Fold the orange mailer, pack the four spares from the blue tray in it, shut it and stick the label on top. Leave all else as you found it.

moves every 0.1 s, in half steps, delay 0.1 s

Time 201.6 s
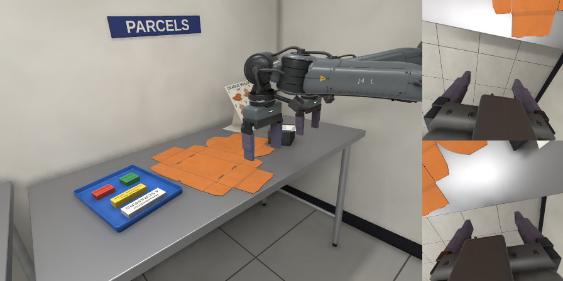C522 R590589480500600500579500561094e672520446 L530571399500600500580500561094e608526354

hold
B500504499
B502513497
B504526493
B505539490
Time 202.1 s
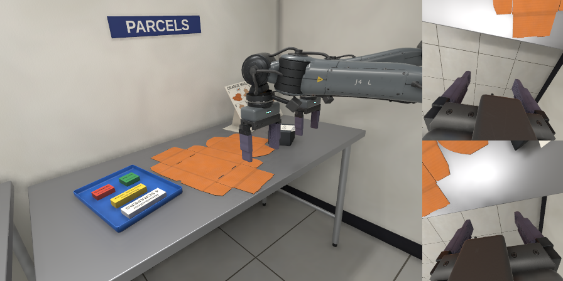C522 R586589478500600500580500560094e668520443 L526571398500600500580500560094e602526352

B506549487
B507556486
B508560485
B508560484
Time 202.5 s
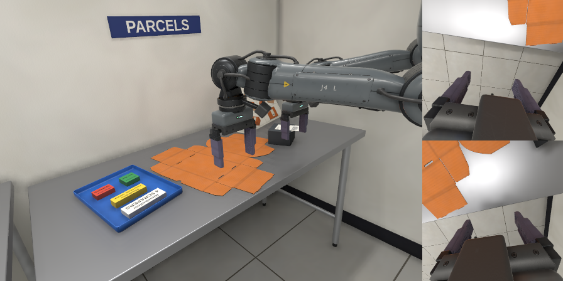C522 R571589470500600500582500557094e655520434 L508571392500600500582500557094e586526345

B507557485
B507552486
B506544488
B504533491
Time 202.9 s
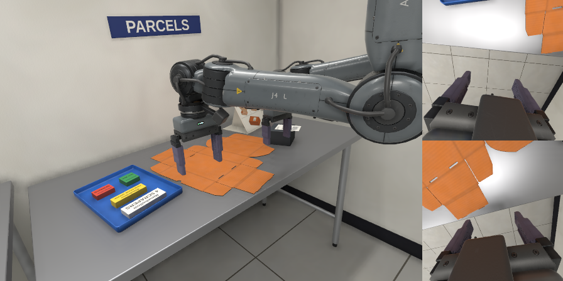C522 R551589461500600500585500553094e631520419 L484571387500600500585500553094e558526334

B502520495
B501508498
hold
hold
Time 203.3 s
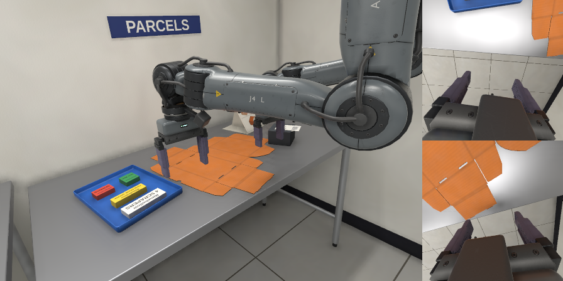C522 R548589459500600500585500552094e626520417 L479571385500600500586500552094e552526332

hold
hold
hold
hold
R523480533509500504460 L501492541509500504460
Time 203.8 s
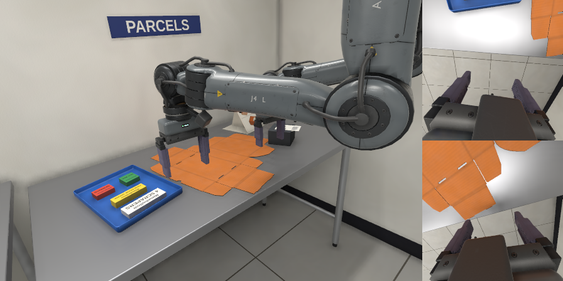C522 R548589459500600500585500552094e627520417 L480571386500600500586500552094e553526332

R545462567517500511460 L504484584517500511460
R558456582520500513460 L508482602520500513460
R554456577520500513500 L506482595520500513500
R551458574519500512460 L502482592521500511460
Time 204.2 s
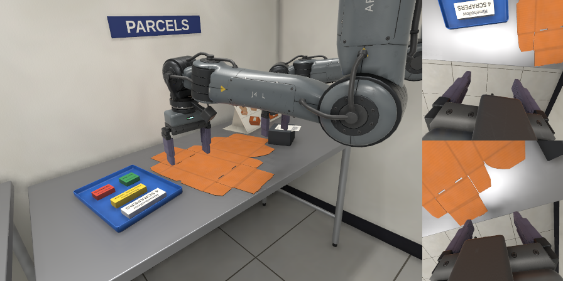C522 R557581473492599512585500552076e640523418 L481568403492599512585500552078e552526337

R553456579520500510460 L504482596521500511460
R553454579521500511460 L505482599520500513460
R553456576520500513460 L503482595520500513460
R551458574519500512500 L504482594519500512472
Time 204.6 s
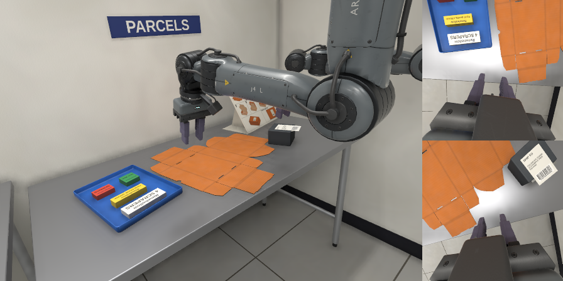C522 R569571490483595527585500552018e650524419 L481564424483595527585500552021e549526342

R552456577520500510500 L504480596521500511500
R552456577520502513500 L504482596521500511500
R551458572519500512500 L506484588519502512500
R530474543512500507500 L503490552511500509500
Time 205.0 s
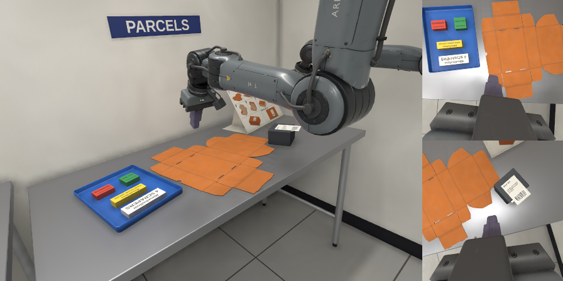C522 R579562505476589539586500552000e655524420 L482560443476589539585500552000e546525347

L499496517
hold
hold
R502500501
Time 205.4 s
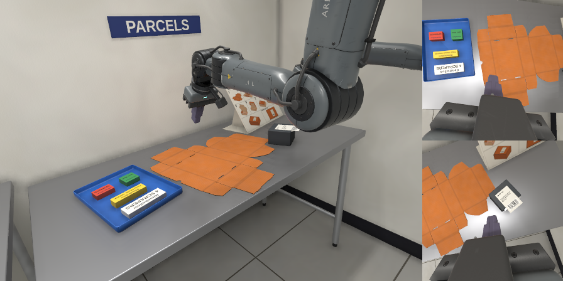C522 R583559510473586544586500552000e657523420 L483559450473586544585500552000e544525349

hold
R500504500 L500502500
R500512500e504510505 L500512500e506512502
R500524500e504524505 L500524500e506526502
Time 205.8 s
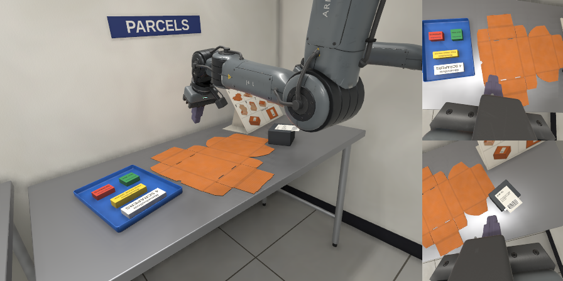C522 R583560510473586544586500552000e658524420 L483560450473586544585500552000e544526349

R500534500e500536500 L501536498e503538500
R498544499e500540500 L498544499e501540498
R500552500e504540501 L500552500e504542498
R502548501e504540501 L502548501e501542498
